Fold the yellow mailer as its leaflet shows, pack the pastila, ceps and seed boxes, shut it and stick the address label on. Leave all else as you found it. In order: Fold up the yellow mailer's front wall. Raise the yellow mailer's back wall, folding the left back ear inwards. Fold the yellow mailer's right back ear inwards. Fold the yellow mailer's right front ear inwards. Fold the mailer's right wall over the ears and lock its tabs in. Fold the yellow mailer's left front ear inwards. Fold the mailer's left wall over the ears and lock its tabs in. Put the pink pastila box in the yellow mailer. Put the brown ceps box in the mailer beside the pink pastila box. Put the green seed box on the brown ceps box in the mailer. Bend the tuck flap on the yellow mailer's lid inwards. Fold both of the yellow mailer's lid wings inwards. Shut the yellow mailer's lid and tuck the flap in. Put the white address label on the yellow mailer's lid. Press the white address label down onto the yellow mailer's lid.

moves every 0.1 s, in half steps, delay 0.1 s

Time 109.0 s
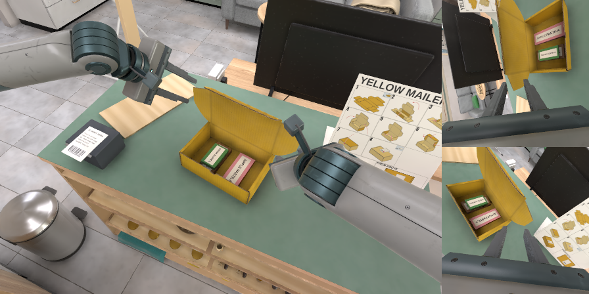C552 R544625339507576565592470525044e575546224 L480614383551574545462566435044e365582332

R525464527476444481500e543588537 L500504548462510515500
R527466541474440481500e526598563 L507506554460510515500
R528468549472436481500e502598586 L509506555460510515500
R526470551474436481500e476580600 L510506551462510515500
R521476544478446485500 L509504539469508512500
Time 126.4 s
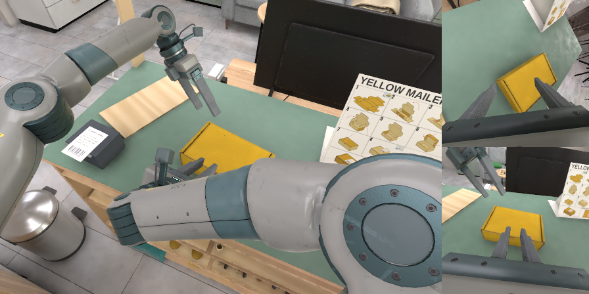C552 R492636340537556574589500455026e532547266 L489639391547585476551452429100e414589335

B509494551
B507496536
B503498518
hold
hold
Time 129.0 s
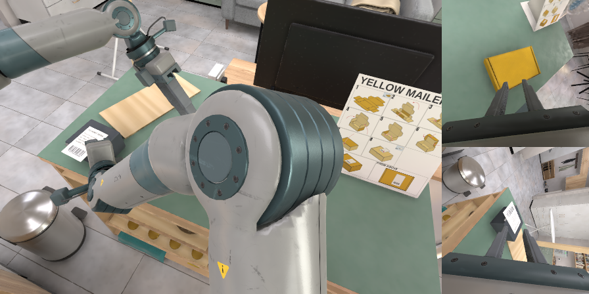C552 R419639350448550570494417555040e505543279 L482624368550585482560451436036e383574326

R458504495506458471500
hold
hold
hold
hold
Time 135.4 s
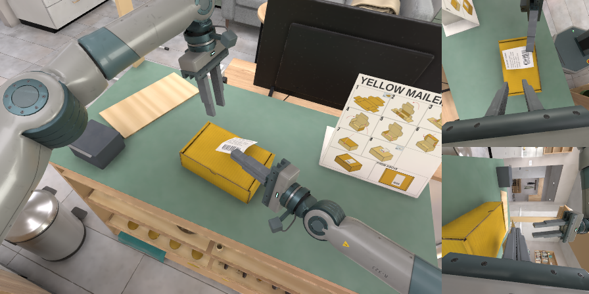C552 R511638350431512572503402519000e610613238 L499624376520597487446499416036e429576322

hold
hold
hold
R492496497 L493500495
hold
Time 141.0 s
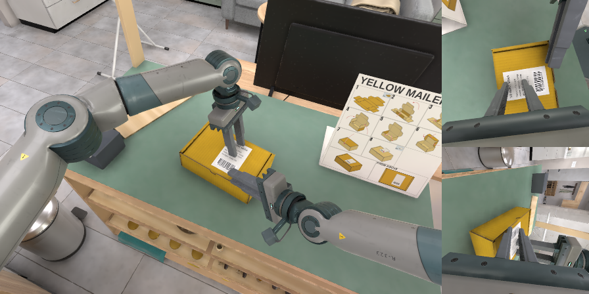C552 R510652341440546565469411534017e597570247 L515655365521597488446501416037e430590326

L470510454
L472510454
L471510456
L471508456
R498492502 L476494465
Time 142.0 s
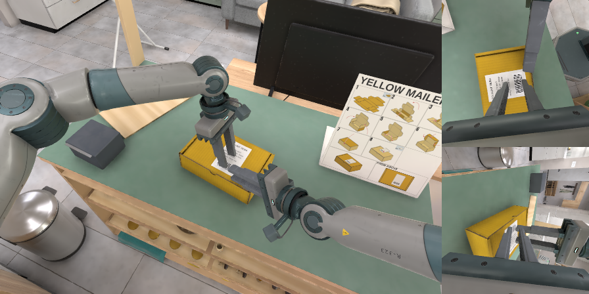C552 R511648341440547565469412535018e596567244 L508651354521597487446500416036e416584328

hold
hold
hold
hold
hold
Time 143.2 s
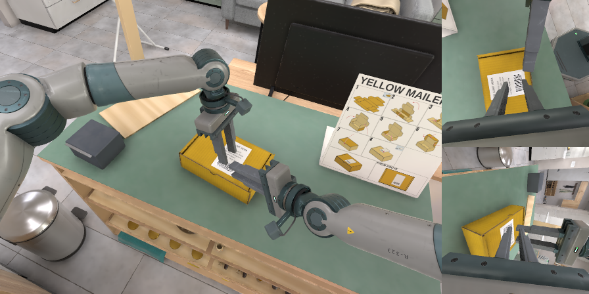C552 R511644341440547565469412535018e597565243 L508648354520597487446500416036e416582327

R540470459500500500540 L462464513500500500540
R565450438500500500540 L439442520500500500540
R578440423500500500532 L424430523500500500518
R585434418 L416424527e444466497
R585436418e566572347 L416424527
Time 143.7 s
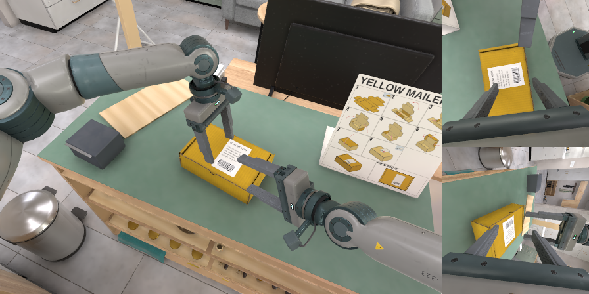C552 R520638333441547565469412535090e604567228 L501641357520597487446500416090e410579328

R574444427e558590366 L426434525
R562454439e544592395 L441446519
R541470461e529572433 L462466513
R521484480e514540470
Re505518495
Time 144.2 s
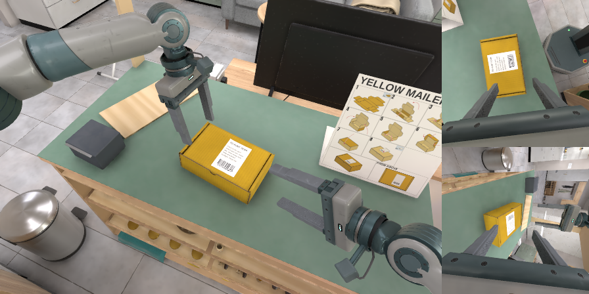C552 R534628320440547565469412534090e614581202 L487629361520597487446500416090e400573326

hold
L496498498
hold
hold
hold
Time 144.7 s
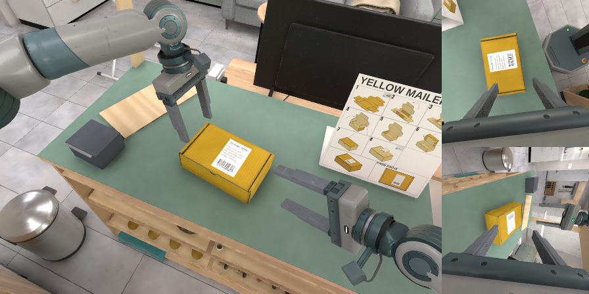C552 R535627319440547565469412535090e615584201 L486628362520597487446500416090e400572326

hold
hold
hold
hold
hold
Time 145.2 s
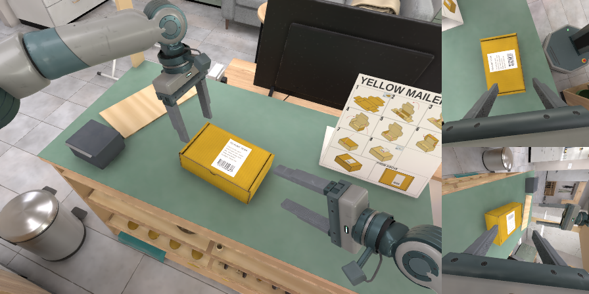C552 R535627319440547565469412535090e615584201 L486628362520597487446500416090e400572326

hold
hold
hold
hold
hold
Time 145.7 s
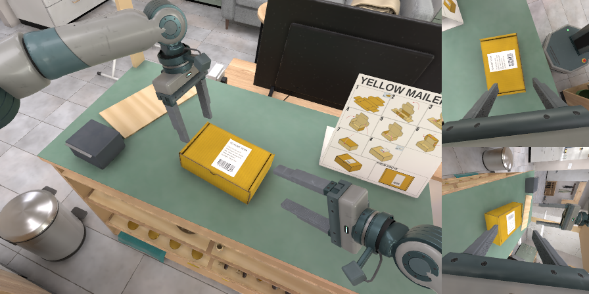C552 R535627319440547565469412535090e615584201 L486628362520597487446500416090e400572326

done
